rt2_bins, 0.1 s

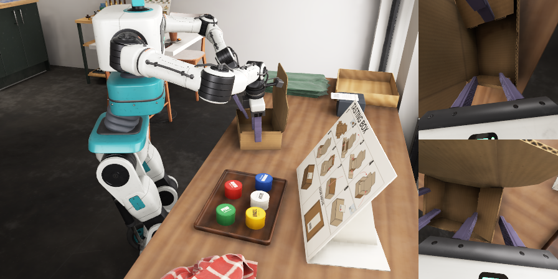R 473 -115 63, 11 19 -98, -3 -98 -19, 64. L 497 74 66, 48 -7 -88, -88 -2 -48, 64. Base. Camera 224 -1336 685, 5 88 -47, 100 -7 -1

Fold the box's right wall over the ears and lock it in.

0 128 126 124 118 126 127 168 128 128 128 128 128 128 128 128 128 128
